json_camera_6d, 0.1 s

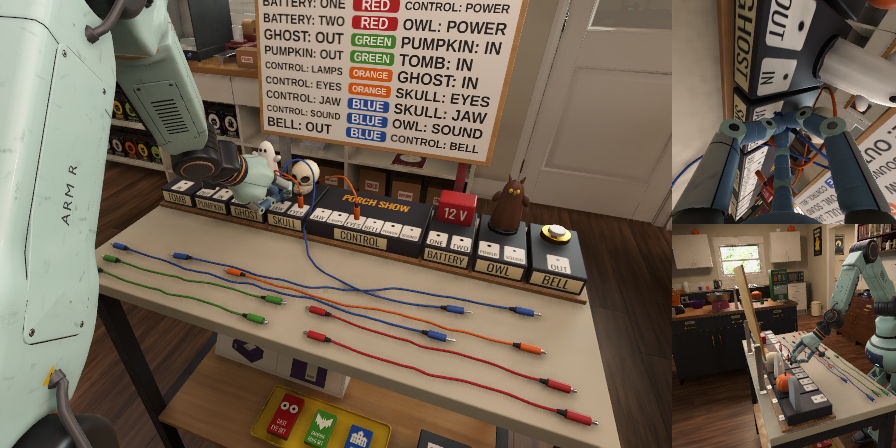R -122 -63 826, 39 21 90, 45 -89 2, 2, tips 0 -6 142, 11 1 143, -9 2 143. Base. Camera 491, 0 -83 -56
{"arm": {"position": [-0.122, -0.063, 0.826], "rotation": [-0.806, -0.394, 0.442, 0.446, -0.895, 0.016], "gripper": 0.002, "thumb": [0.000, -0.006, 0.142], "index": [0.011, 0.001, 0.143], "middle": [-0.009, 0.002, 0.143]}, "base": [0.000, 0.000, 0.000]}

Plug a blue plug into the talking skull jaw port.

{"arm": {"position": [-0.123, -0.063, 0.826], "rotation": [-0.806, -0.394, 0.442, 0.446, -0.895, 0.016], "gripper": 0.013, "thumb": [0.000, -0.017, 0.147], "index": [0.016, 0.007, 0.146], "middle": [-0.014, 0.008, 0.146]}, "base": [0.000, 0.000, 0.000]}
